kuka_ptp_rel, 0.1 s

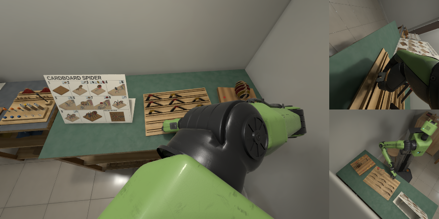R joints -52 49 122 -20 -4, 265 -315 40, 36 -34 -87, 70 72 0, 15, tips 15 27 124, 15 70 125, 6 43 66, -10 41 58. Torso joints 787. Base. Head -52 58. Camera 92 -55 728, 33 -42 -85, -79 -62 0

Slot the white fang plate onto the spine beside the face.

PTP_REL {A1 0.16, A2 -0.43, A3 -0.28, A4 0.18, A5 -0.40}
GRIP(0.1)
SET_ring({ring_x 0.0, ring_y 0.6, ring_z -1.5})
SET_torso({t1 5.7})
